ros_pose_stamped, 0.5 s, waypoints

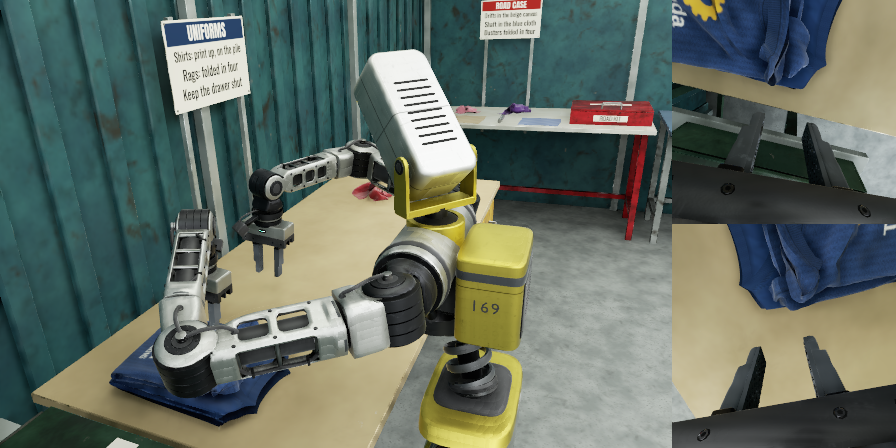R 452 -81 1062, 9 0 -100, 100 0 9, 39. L 452 170 1061, 8 0 -100, -100 1 -8, 39. Base. Camera -169 885 1620, 39 -84 -37, -92 -40 -5
right_pose: {position: {x: 0.4515, y: -0.0805, z: 1.0617}, orientation: {x: 0.707, y: 0.706, z: 0.030, w: 0.030}}
right_gripper: {position: 0.0390}
left_pose: {position: {x: 0.4524, y: 0.1698, z: 1.0612}, orientation: {x: -0.703, y: 0.710, z: -0.027, w: 0.031}}
left_gripper: {position: 0.0385}
base: {forward: 0.0000, left: 0.0000, turn_left: 0.000}

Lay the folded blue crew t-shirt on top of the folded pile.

right_pose: {position: {x: 0.4723, y: -0.0668, z: 1.0207}, orientation: {x: 0.708, y: 0.706, z: 0.018, w: 0.019}}
right_gripper: {position: 0.0590}
left_pose: {position: {x: 0.4660, y: 0.1606, z: 1.0203}, orientation: {x: -0.704, y: 0.710, z: -0.017, w: 0.018}}
left_gripper: {position: 0.0505}
